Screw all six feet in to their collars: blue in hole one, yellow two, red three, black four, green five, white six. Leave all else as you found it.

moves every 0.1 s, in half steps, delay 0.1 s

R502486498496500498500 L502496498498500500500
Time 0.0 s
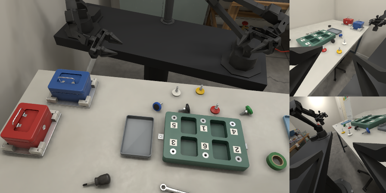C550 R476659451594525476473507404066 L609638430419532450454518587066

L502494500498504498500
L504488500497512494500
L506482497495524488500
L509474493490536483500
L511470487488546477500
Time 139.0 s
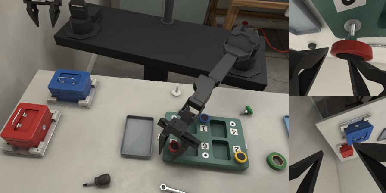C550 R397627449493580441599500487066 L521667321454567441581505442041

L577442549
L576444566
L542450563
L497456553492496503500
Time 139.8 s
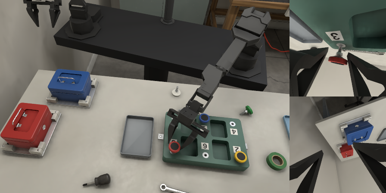C550 R397627449493580441599500487066 L529669331456568441583506445043

L456454432492506505500
L503440440491506507500
L544436472
L573444508491498507500
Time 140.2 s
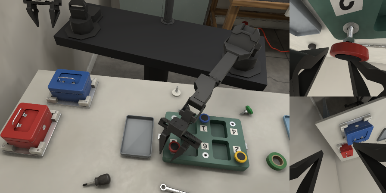C550 R397627449493580441599500487066 L522668322454567441581505442041

L575446550
L574448566490498503500
L540452563
L494458551492498503500
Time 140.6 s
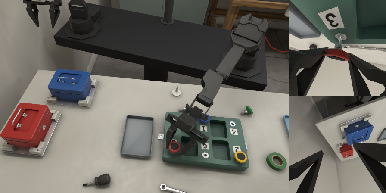C550 R397627449493580441599500487066 L529668328453566442581506442043

L453468514494498503500
L422472481496500502500
L413470445
L412468433494506503500
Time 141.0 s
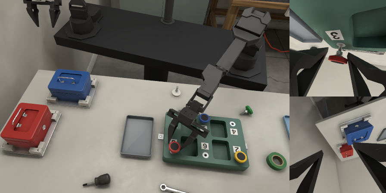C550 R397627449493580441599499487066 L529669331456567441583506445043

L452456436492508503500
L499442446490508505500
L542438478491504507500
L573444510491498509500
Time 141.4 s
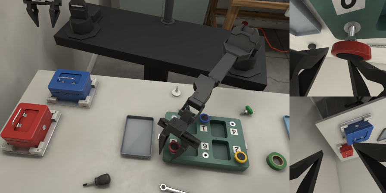C550 R397627449493580441599500487066 L521668322455567441581504442041

L576444547
L572442566488498505500
L536448565490498503500
L491454553
